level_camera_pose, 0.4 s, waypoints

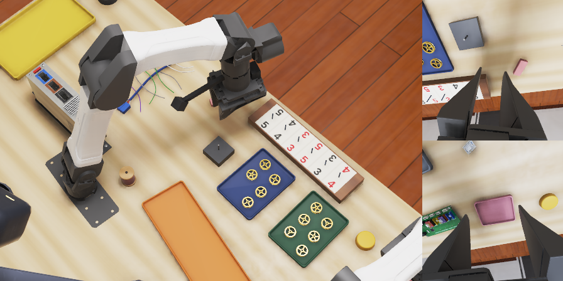R 322 1276 374, 0 100 -5, -63 4 78, 75. L -13 1298 770, 4 100 2, -38 0 92, 33. Camera 2191, -2 88 47, 100 2 0
R580819344500600495437504578075 L497825442504600502462500592033

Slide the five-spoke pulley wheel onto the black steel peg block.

L513836414509600501498499600033
